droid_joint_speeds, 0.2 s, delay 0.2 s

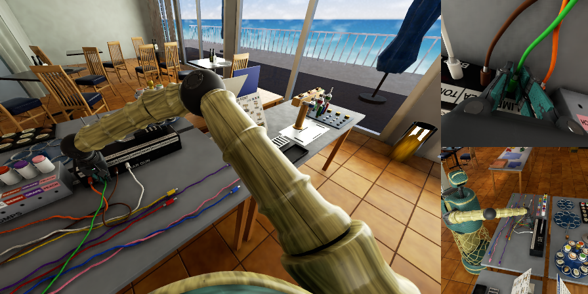R joints 111 -14 61 77 -76 -56 62, 724 386 869, 27 12 -96, -41 91 0, 16. Torso joints 566. Base. Camera 135 -19 1427, 76 -18 -62, -22 -97 0

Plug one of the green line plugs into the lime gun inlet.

[0.00, -0.01, 0.00, 0.00, 0.00, 0.00, 0.00, 0.77, 0.000, 0.000, 0.000, 0.00]
